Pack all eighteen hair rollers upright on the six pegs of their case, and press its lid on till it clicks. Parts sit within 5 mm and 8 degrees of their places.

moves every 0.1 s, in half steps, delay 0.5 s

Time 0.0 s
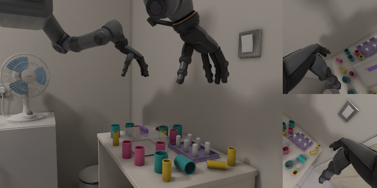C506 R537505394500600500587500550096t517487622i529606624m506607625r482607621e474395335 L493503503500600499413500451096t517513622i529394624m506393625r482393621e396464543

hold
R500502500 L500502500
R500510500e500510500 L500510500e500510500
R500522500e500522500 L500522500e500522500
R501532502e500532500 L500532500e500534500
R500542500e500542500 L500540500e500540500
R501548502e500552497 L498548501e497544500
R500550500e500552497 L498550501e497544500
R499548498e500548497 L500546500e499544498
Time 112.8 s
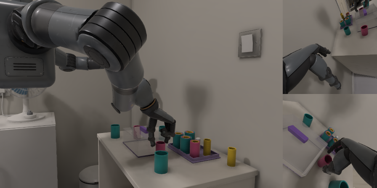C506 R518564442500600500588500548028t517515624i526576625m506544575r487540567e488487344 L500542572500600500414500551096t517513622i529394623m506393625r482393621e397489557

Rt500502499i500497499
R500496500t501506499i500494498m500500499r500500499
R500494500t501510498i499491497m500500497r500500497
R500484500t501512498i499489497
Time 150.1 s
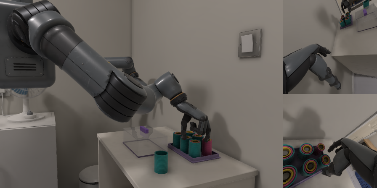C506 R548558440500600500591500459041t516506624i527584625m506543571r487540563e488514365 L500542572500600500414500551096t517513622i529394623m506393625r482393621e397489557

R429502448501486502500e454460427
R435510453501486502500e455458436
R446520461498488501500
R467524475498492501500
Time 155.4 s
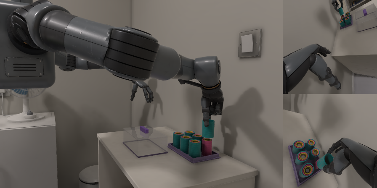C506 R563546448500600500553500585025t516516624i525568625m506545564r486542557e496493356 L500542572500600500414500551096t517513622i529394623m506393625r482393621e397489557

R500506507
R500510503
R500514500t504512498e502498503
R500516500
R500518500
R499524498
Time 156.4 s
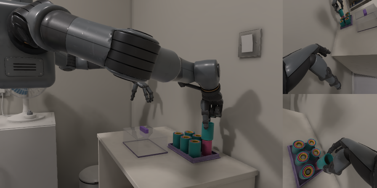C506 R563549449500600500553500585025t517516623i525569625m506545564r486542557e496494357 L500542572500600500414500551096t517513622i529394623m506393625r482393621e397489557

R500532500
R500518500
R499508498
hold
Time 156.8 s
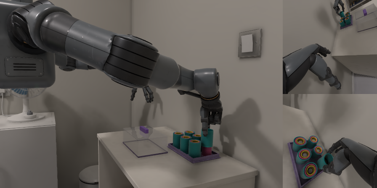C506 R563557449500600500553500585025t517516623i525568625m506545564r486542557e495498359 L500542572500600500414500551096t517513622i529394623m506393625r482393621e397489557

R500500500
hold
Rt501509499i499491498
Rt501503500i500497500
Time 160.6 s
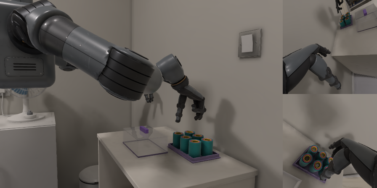C506 R547544455500600500592500539090t517490623i529602625m506590625r487540567e493502359 L500542572500600500414500551096t517513622i529394623m506393625r482393621e397489557

Rt500508502i500500499m500497500
R491500502t500511502i499494500m500491500
R482500506t500510501i499490500m500488500
R467500512t500511500m500488500
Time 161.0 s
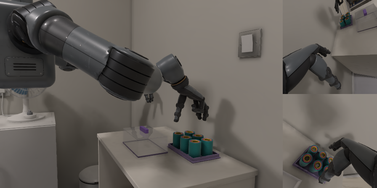C506 R547544455500600500592500539096t517487622i529602625m506607624r487540567e493502359 L500542572500600500414500551096t517513622i529394623m506393625r482393621e397489557

R452500519t500511500i499492499m500488500
R439500523t500512500i499491499m500488500
R435500523t500513500i499490500m500488500
R432500526t500511500i499488500m500488500
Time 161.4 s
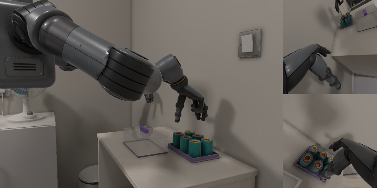C506 R545544455500600500592500539083t517497624i528594626m506599625r487540567e493503359 L500542572500600500414500551096t517513622i529394623m506393625r482393621e397489557

R433500525t500501500i500499500m500499500
R433502525t500504499i500497499m500498499r500500498e500516517
R433502525t500501500i500496500m500496500r500501500e501516522
R432504526t500503500m500495500r500500501e498520524
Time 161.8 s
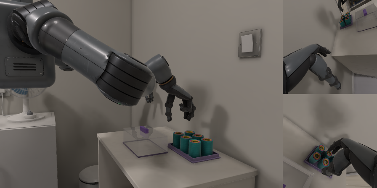C506 R533544460500600500592500539055t517511624i527583625m506583625r487540567e492506361 L500542572500600500414500551096t517513622i529394623m506393625r482393621e397489557

R435508523t499500500i500500501m500501500r500500501
R441516521t500506500i500499500m500499500r500500499
R449524518t499500500m500499500r500499500
R468526511t500503500i500496500m500497500r500500499
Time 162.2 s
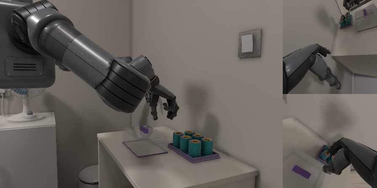C506 R518545465500600500592500539044t517517623i526577624m506578624r487540566e492510365 L500542572500600500414500551096t517513622i529394623m506393625r482393621e397489557

R486522505t500499500i500499500m500499500r500500501
R496512501
R500504500i500501500
hold
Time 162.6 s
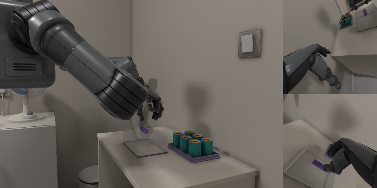C506 R505548470500600500592500539038t517520624i526575625m506575624r487540566e490515370 L500542572500600500414500551096t517513622i529394623m506393625r482393621e397489557

hold
hold
R505514496t500505500i499494500m500495500
R508528497
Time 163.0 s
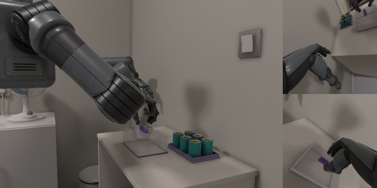C506 R503551470500600500592500539038t517519624i526573625m506574624r487540567e489517371 L500542572500600500414500551096t517513622i529394623m506393625r482393621e397489557

R505532496t500505500i499494500m500495500
R502528499t500504500i499494500m500495500
R500518500t500504500i499494500m500495500
R498510501t500504500i499494500m500495500
Rt500500499i499494500m500495500
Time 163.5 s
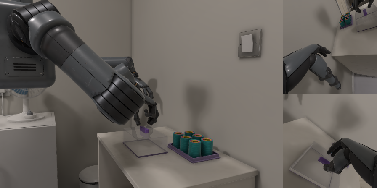C506 R504554470500600500592500539031t517523624i526569625m506570624r487540567e488517370 L500542572500600500414500551096t517513622i529394623m506393625r482393621e397489557

R500502500t500499500i499493500m500495500
Ri499493499m500495500
Ri499493499m500495500
Ri500498499m500495500
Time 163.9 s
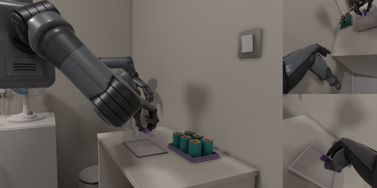C506 R504558470500600500592500539020t517527624i525562625m506565624r487540567e487518369 L500542572500600500414500551096t517513622i529394623m506393625r482393621e397489557

Rm500495500
Rm500495500
Rt501508499i500496499m500498499
Rt502518495i499492497m500495496r500500497
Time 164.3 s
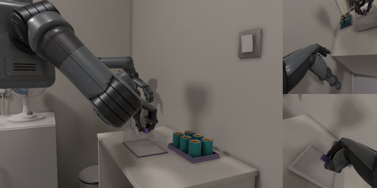C506 R504558470500600500592500539015t517525624i524556625m506558625r487540567e487518369 L500542572500600500414500551096t517513622i529394623m506393625r482393621e397489557

Rt503527491i499488495m500491494
R500498500t503528491i499487495m500489494r500500497
R500494500i499486494m500488494r500500497
R500484500r500500497e509490498
R502472499i499485494r500500497
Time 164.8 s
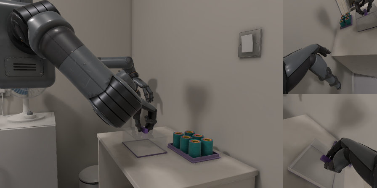C506 R504558470500600500592500539013t517526624i524555625m506555625r487540567e487518369 L500542572500600500414500551096t517513622i529394623m506393625r482393621e397489557

R506450498r500500497
R513432498
R532426493r500501497
R552432486
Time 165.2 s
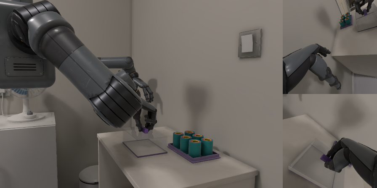C506 R504558470499600500592500539010t517528624i524555625m506555624r487540563e488517369 L500542572500600500414500551096t517513622i529394623m506393625r482393621e397489557

R570448480
R582466479r500501499e516466481
R586482478e513468480
R588490477e507476482
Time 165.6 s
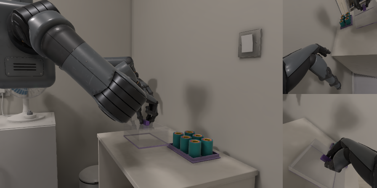C506 R506546469500600500592500539010t517528624i524555625m506555624r487540559e491514370 L500542572500600500414500551096t517513622i529394623m506393625r482393621e397489557

R588494477e505480486
R588498477502502499500e507480492
R583500478
R570506480
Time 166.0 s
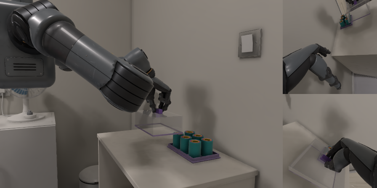C506 R523537466500600500592500539010t517528624i524555625m506555624r487542557e494507366 L500542572500600500414500551096t517513622i529394623m506393625r482393621e397489557

R545512487
R522514493
R506510498
R500502500
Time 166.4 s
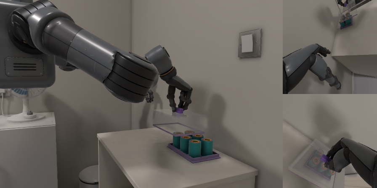C506 R542536461499600500592500539010t517528624i524555625m506555624r487542557e496502364 L500542572500600500414500551096t517513622i529394623m506393625r482393621e397489557

hold
hold
hold
R503502500502500499500
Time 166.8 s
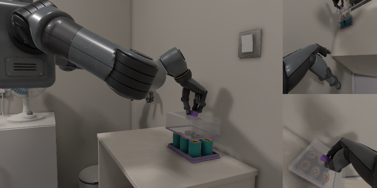C506 R551539459499600501592500539010t517528624i524555625m506555624r487542557e496502364 L500542572500600500414500551096t517513622i529394623m506393625r482393621e397489557

R506506501504498499500
R504516502
R503526500
R504534499502500506500
R508536497503500510500
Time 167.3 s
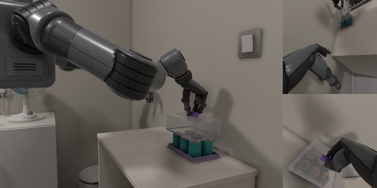C506 R551539459500600501592500539010t517528624i524555625m506555624r487542557e495503364 L500542572500600500414500551096t517513622i529394623m506393625r482393621e397489557

R512534496503500510500
R514530495503500510500
R508524497
R502520499
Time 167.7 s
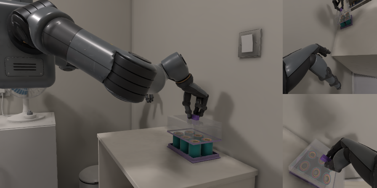C506 R552544459499600503592500540010t517528624i524555625m506555624r487542557e494505364 L500542572500600500414500551096t517513622i529394623m506393625r482393621e397489557

R497512500
R496502501
R492498503
R488500504
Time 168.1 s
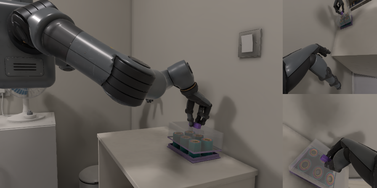C506 R554551458491600505592506540010t516528624i524555625m506555624r487542557e494506365 L500542572500600500414500551096t517513622i529394623m506393625r482393621e397489557

R488504504498500494500
R488506504497500490500
R490506503497500490500
R491506502498500491500
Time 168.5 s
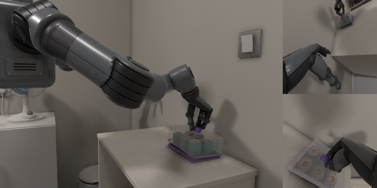C506 R554554458491600505592506540010t516528624i524555625m506555624r487542557e493507365 L500542572500600500414500551096t517513622i529394623m506393625r482393621e397489557

hold
R497500500500500497500
hold
hold
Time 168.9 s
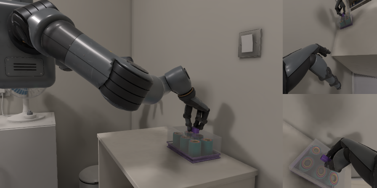C506 R552555459496600503592502540010t516528624i524555625m506555624r487542557e492509365 L500542572500600500414500551096t517513622i529394623m506393625r482393621e397489557

R500500500
R500504500
R498508501
R497510500i499484493m500489495r500501500
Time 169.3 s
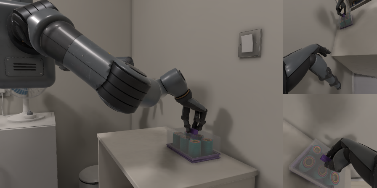C506 R551556459500600503592498540010t516528624i524555625m506555624r487542557e492510364 L500542572500600500414500551096t517513622i529394623m506393625r482393621e397489557

R497512500
R496516501
R496520501
R496526501
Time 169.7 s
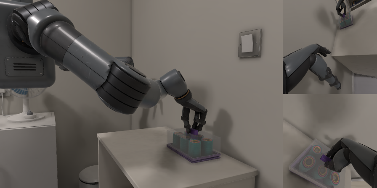C506 R551557459501600503592498539010t516528624i524555625m506555624r487542557e491510365 L500542572500600500414500551096t517513622i529394623m506393625r482393621e397489557

R497530500
R496534501i499486494m500488494e497504500
R494538499
R494544499
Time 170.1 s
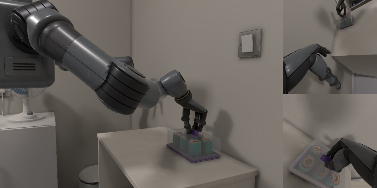C506 R551557459501600503592498539010t516528624i524555625m506555625r486543557e491510365 L500542572500600500414500551096t517513622i529394623m506393625r482393621e397489557

R494548499
R504504502
hold
R505504504
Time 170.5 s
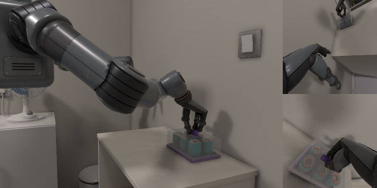C506 R551557459501600504592498539010t516528623i524555625m506555625r486543557e492509365 L499541571500600500414500551096t517513622i529394623m506393625r482393621e397489557

Rt504528490i499488495m500491495
hold
R500504500502500499500 L503502500
R500502500
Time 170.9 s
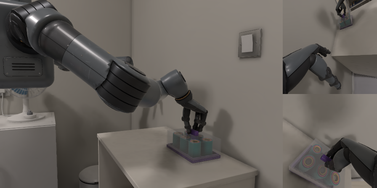C506 R552557460500600503592499540010t516527624i524554625m506554624r486543557e492509365 L500542572500600500414500551096t517513622i529394623m506393625r482393621e397489557

R501496502
R503492500
R503490500
hold
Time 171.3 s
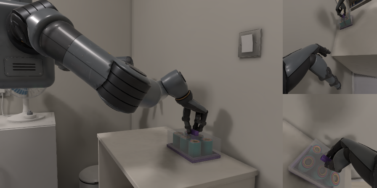C506 R552557459500600503592498540010t516528624i524554625m506555624r486543557e492509365 L500542572500600500414500551096t517513622i529394623m506393625r482393621e397489557

L499498498
hold
hold
hold
